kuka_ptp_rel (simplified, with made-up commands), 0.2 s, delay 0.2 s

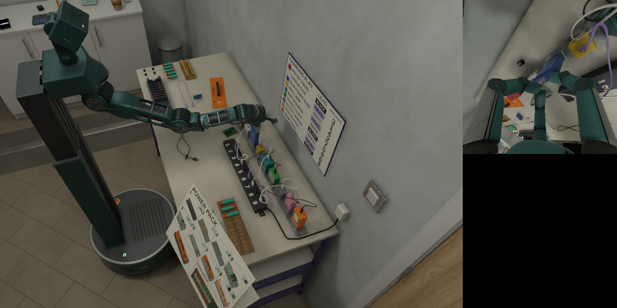R joints 21 61 48 42 -69 147, 729 -119 148, 21 30 -93, -93 -24 -28, 14, tips 0 -8 136, 23 13 152, -9 5 137. Torso joints 624. Base. Camera 221 -1145 1298, 22 60 -77, 94 -34 1

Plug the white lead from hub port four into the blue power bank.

PTP_REL {A1 1.20, A2 1.99, A3 -6.07, A4 4.42, A5 1.20, A6 -2.50}
GRIP(0.0)
